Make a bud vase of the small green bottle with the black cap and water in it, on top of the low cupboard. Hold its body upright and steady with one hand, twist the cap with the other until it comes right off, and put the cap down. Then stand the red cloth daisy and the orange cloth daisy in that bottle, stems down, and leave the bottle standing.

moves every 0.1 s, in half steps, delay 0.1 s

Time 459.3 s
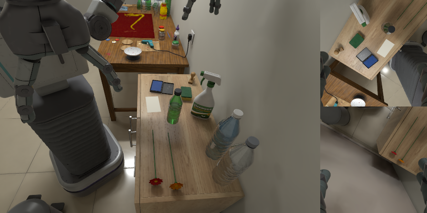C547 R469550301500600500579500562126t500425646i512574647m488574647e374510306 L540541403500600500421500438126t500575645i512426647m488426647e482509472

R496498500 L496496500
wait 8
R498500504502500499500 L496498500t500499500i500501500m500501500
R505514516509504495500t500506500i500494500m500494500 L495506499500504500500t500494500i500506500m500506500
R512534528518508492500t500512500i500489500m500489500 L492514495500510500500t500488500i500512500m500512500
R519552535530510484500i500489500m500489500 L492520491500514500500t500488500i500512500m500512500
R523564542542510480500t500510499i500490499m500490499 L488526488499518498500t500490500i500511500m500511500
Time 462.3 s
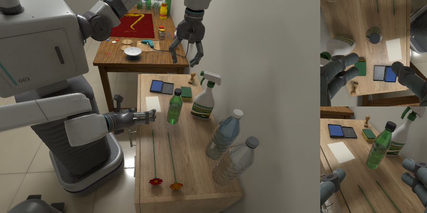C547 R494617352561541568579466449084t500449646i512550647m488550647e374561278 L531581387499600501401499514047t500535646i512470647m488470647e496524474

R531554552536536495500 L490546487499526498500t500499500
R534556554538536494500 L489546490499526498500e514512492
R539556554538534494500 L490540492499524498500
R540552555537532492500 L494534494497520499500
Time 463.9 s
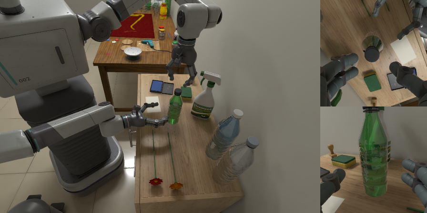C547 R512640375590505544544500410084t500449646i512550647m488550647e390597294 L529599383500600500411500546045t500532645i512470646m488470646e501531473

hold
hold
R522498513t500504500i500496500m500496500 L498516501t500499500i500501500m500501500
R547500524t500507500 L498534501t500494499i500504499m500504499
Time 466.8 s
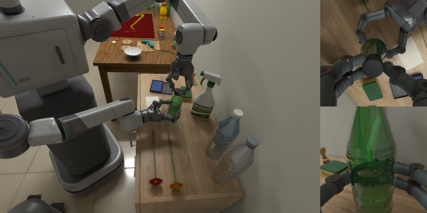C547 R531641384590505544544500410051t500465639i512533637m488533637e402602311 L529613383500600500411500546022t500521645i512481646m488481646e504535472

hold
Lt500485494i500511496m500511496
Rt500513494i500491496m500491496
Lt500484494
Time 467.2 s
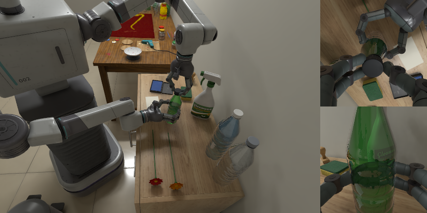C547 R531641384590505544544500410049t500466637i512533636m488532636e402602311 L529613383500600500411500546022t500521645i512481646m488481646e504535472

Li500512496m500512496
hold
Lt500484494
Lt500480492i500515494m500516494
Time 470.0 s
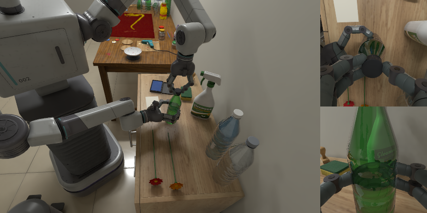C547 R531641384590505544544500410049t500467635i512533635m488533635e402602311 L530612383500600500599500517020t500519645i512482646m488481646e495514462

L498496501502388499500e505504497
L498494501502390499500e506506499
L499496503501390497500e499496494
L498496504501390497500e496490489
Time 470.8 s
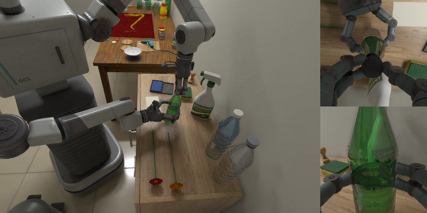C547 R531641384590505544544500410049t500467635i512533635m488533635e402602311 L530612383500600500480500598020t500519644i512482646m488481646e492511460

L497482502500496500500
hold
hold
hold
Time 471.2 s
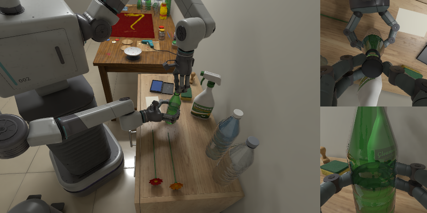C547 R530641384590505544544500410049t500467635i512533635m488533635e402602311 L530609384500600500469500595020t500519644i512482646m488481646e490509459

hold
hold
L496496500
Lm500527487
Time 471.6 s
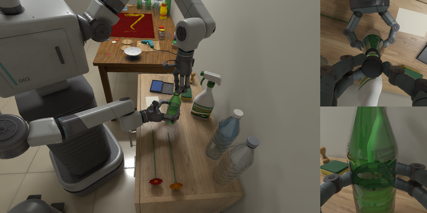C547 R530641384590505544544500410049t500467635i512533635m488533635e402602311 L530609384500600500469500595020t500519644i512482646m488481646e490509459

hold
L497496499
hold
Rt500509497i500493498m500494499 L497494499t500471485i500524490m500525488
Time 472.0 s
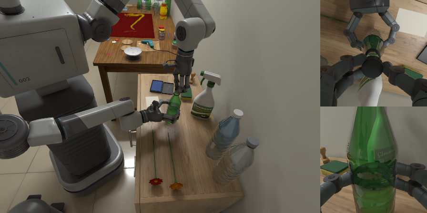C547 R530641384590505544544500410049t500467635i512533635m488533635e402602311 L530609383500600500469500595020t500519644i512482646m488481646e490509459

R496496500t500503500i500497500m500498500 L497474502t500474488i500521491m500523490
Rt500500501i500500501m500500501 L495454512500504500500t500477490i500519493m500521492
R495496499t500500501i500501502m500501502 L493456544500514500500t500478491i500517493m500519492
R495496499t500499502i500502503m500502503 L494478576500524500500t500479492i500516494m500518493
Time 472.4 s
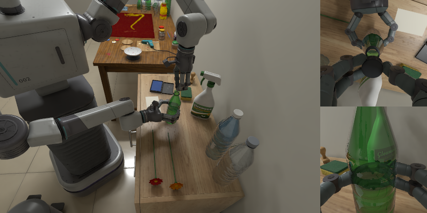C547 R530641384590505544544500410051t500465636i512534636m488534635e402602311 L530604384500600500470500595020t500519645i512482646m488482646e488508461

R493496500t500498504i500502504m500502504 L494516587500530500500t500480492i500515494
R490496499t500495507i500505508m500505508 L492550581500532500500t500481492i500515495m500517493
R474496488t500487509i500508509m500507509 L495572566502532499500i500514495
R455494475499498498500t500489506i500510507m500510507 L496582556502532499500m500516494
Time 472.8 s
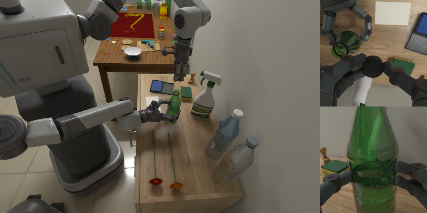C547 R529641383590505544544500410059t500462640i512538641m488538640e401602310 L529607401500600499490501600021t500520645i512482646m488482646e483513476

R444492468493494492500t500493502i500507503m500507503 L496588549502532499500
R444492473486488488500i500503500e456512457 L495590543502530499500t500482493e526540517
R455494475475484482500e459516466 L496592537502530499500i500513495
R468492477466482478500 L499596533500532500500m500515494
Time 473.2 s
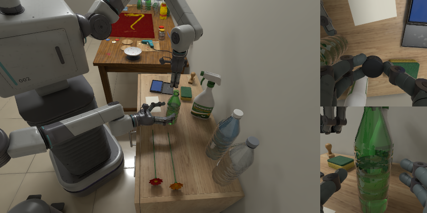C547 R519640378588504547548493412079t500451646i512547647m488547647e393602300 L528627411500600500514500599021t500520645i512482646m488482646e486520482

R474492476459482478500 L500600528500532500500
R476490475457484482500i500501500 L501596521500530500500
R476488472456488484500 L498586513502524499500
R476486472457488486500 L498572508501516497500
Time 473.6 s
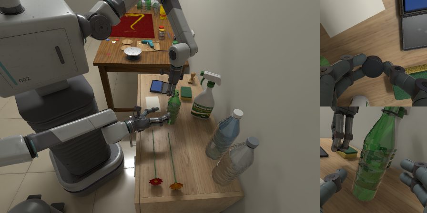C547 R513640372582506557555462425079t500451646i512547647m488548647e387601293 L529648417499600500537500593021t500520645i512482646m488482646e494530482

R480488475463490489500t500499500 L498548504499508498500
R485492483474494495500 L498524501
R490494492486496497500 L498508501
R496494498495498499500
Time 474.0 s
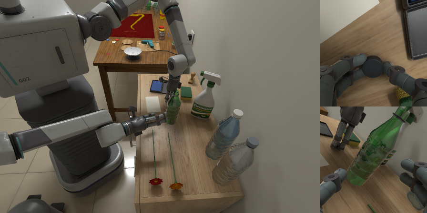C547 R509638367579516559555440443080t500451646i512548647m488548647e388587288 L529661418500600500544500590021t500520645i512482646m488482646e500537481

hold
hold
hold
hold
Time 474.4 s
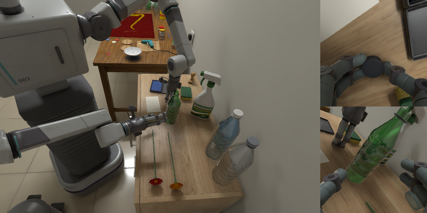C547 R509638366578517560556438445080t500451646i512548647m488548647e388586288 L529661419500600500544500590021t500520645i512482646m488481646e500537481

R498496504
hold
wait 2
R493494492489496497500t500506498i500495498m500495498 L497498499t500491497i500507498m500508497
R490492483478492494500t500510492i500489491m500490491 L497496499t500499500i500501500m500501500
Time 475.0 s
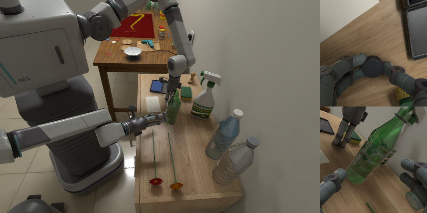C547 R509638367578517560556438445080t500451646i512548647m488548647e388586288 L529661419500600500544500590021t500520645i512482646m488481646e500537481

R486488473468486493500t500511489i500488488m500488488 L497494499t500501500i500499500m500499500
R483486471461480493500t500510487i500488486m500488486 L497492499t500502500i500499500m500499500
R484484470463478492500t500510490i500489491m500489491 L497480502t500502500i500498500m500498500
R485490467468478493500t500508494i500489495m500490495 L497468502t500502500i500498500m500497500
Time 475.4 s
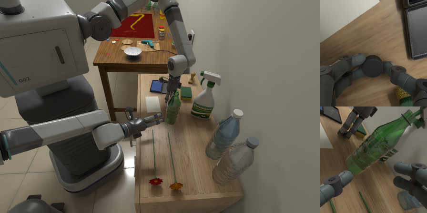C547 R508637362574525562557427461057t500462637i512536637m488536638e385583285 L529660418500600500544500590025t500522645i512480646m488480646e499537481

R484492465471476494500i500490499m500491499 L498458504t500505500i500493500m500493500
R489488469472470491500t500503500i500495500 L500446519i500492500m500493500
R491490468469466491500t500503500i500496500m500496500 L502436534i500492500m500493500
R489490469471462490500t500505500 L502440534
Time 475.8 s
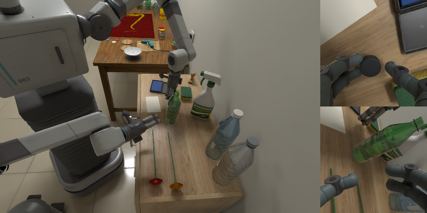C547 R505636354563538568556418494035t500471629i512523631m488523631e377598285 L529652420500600500544500590035t500527646i512475647m488474646e495530482

R491488468472458489500m500499499 L498454524i500497500
R493492469474458488500t500507498i500497498m500496498 L498476513
R494492471473458486500t500501500i500499500m500499500
R496494474476458487500t500503499i500497499m500496499e543476521 Li500501500m500501500
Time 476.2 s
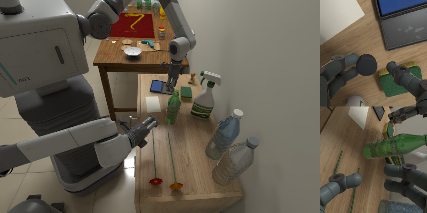C547 R503634348548548574548415524028t500476629i512521631m488521631e381598288 L529643425500600500544500590040t500528645i512470647m488470647e487524485

R496492474475456485500t500500501i500501501m500501501 Lm500502500
R495492475475458485500 Li500502500
R496494477476460484500 Li500502500m500502500
R496494477476458484500 Li500502500m500502500
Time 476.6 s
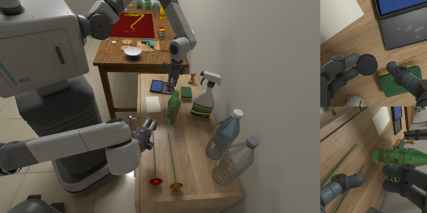C547 R502634342527559576523419554024t500478629i512520630m488520630e389594292 L530643425500600500544500590040t500528645i512471647m488471647e487524485

R497496479476458484500m500501500 Li500502500m500502500
R498496480475460482500 Li500502500
R498498480474460480500
R498496480474460480500e536466532
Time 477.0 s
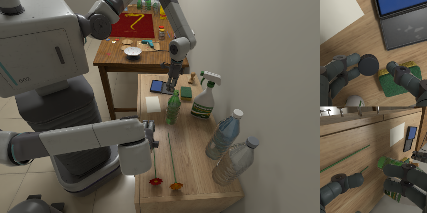C547 R502634337512569571494429570025t500478629i512520631m488521631e397588298 L530643425500600500544500590037t500528645i512473647m488473646e487524485

R498496480477460481500e531468533
R496498481476460479500e527476526
R497502483474462480500e518482519
R499498482473462479500e514482515
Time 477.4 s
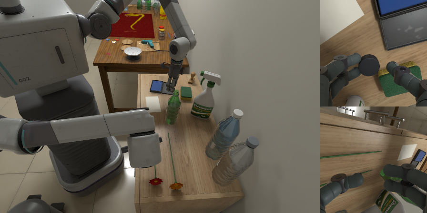C547 R502634332503580560462445575026t500478629i512520631m488521631e403583303 L530643425500600500544500590037t500528645i512474646m488473646e487524485

R497500483473462479500e511486510
R495500484474462480500e506488506
R495502484474462480500e503490501
R497502483475462478500 Li500499500
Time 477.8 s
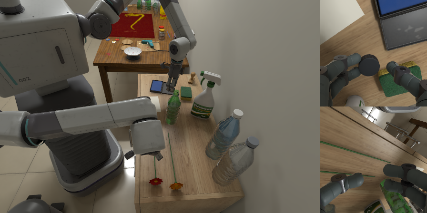C547 R502635328501590544434467568026t500478629i512520631m488521631e404579304 L530643425500600500544500590037t500528645i512474646m488473646e487524485

R499504482475462478500
R499506482473464479500
R498506485473462479500 Lm500499500
R497508483473464479500
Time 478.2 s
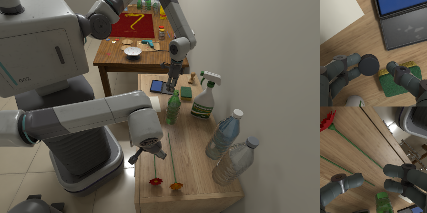C547 R502637324506596527414492550026t500478629i512520631m488521631e402578300 L530643425500600500544500590037t500528645i512473647m488473646e487524485

R499510482473464479500
R500514481471462478500e485494483 Lm500500501
R500518481472464480500
R501522478472464480500
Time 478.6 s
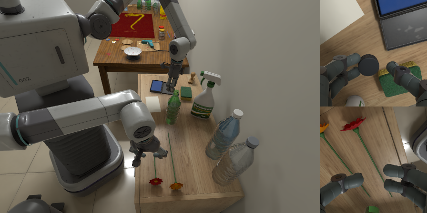C547 R503640319516598510404514523026t500478629i512521631m488521631e398578296 L530643425500600500544500590038t500528645i512473647m488473647e487524485

R501528478472466480500
R503532477478472483500
R505530481483480487500 Lm500500499
R503518489491490493500
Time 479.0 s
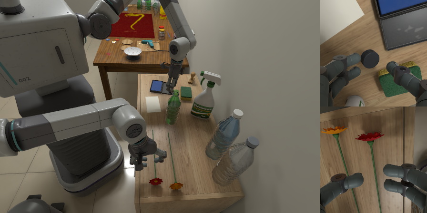C547 R504645315528596497404528498026t500478629i512521631m488521631e394579292 L530643425500600500544500590038t500528645i512473647m488473647e487524485

hold
hold
hold
hold
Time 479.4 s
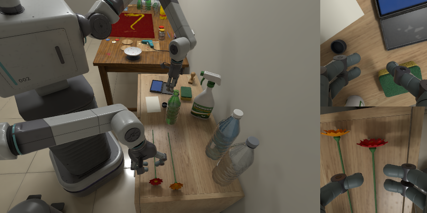C547 R505649313532595494406531489026t500478629i512521631m488521631e393581292 L530643425500600500544500590038t500528645i512473647m488473646e487524485

hold
R496496498
hold
hold
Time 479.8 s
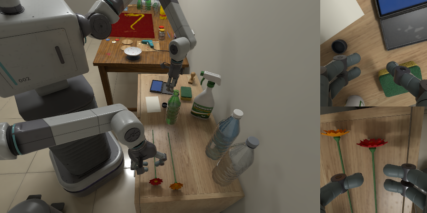C547 R505649312532595494406531490026t500478629i512521631m488521631e393581292 L530643425500600500544500590038t500528645i512473647m488473646e487524485

R497500499t500501500i500499500m500499500
R502510499t500505500i500495500m500495500
R506524499
R511534498t500504500m500495500
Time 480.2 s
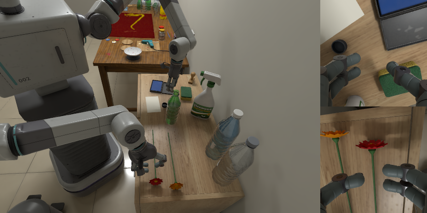C547 R505651312532595494406531490021t500481629i512518631m488519631e393581292 L530643425500600500544500590038t500528645i512473647m488473646e487524485

R512540500t500500499i500499499m500499499
R509536499t500504498i500496498m500496498
R506528499t500499500i500499500m500499500
R503514498t500503499i500497499m500496499
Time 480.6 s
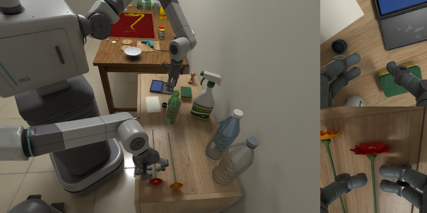C547 R508659312532595494405531490014t500484628i512515629m488515630e396586296 L530643425500600500544500590038t500528645i512473647m488473646e487524485

Rt500500501i500501501m500501501
hold
hold
Rt500502501i500498501m500498501
Rt500505500i500496500m500495500
